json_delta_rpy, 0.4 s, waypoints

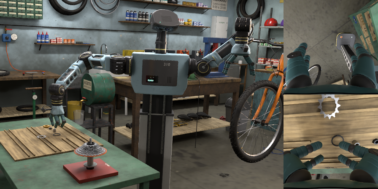R 124 -568 57, 0 2 -100, -83 -55 -1, 33, tips 19 -25 110, 19 25 109, -19 25 110, -19 -25 110. L 352 368 444, 0 0 -100, 0 -100 0, 112, tips 19 66 131, 19 -66 131, -19 -66 131, -19 66 131. Base. Camera 1946 -57 595, -98 -2 -17, -3 100 4

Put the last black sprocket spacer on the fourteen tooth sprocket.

{"right": {"position": {"x": -20.6, "y": -13.1, "z": -25.9}, "rotation": {"roll": -0.5, "pitch": 0.3, "yaw": -0.5}, "thumb": {"thumb_x": 0.0, "thumb_y": 0.4, "thumb_z": -0.1}, "index": {"index_x": 0.0, "index_y": 0.2, "index_z": 0.1}, "middle": {"middle_x": 0.0, "middle_y": 0.2, "middle_z": 0.1}, "ring": {"ring_x": 0.0, "ring_y": -0.5, "ring_z": -0.2}}, "left": {"position": {"x": 0.1, "y": 0.1, "z": 0.2}, "rotation": {"roll": 0.0, "pitch": 0.1, "yaw": 0.0}}, "base": {"forward": 0.1, "left": 0.0, "turn_left": 0.0}}
